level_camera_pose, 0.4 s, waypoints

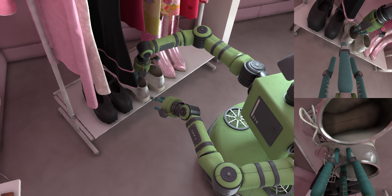R -44 1037 1014, -13 98 17, 90 19 -39, 21. L 44 956 777, -52 53 67, 9 -75 65, 49. Camera 1294, 0 77 64, 100 0 0
R489759503487598517590519461021 L511739444448553567509425565049

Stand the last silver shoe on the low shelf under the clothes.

R490759504487598517590519460049
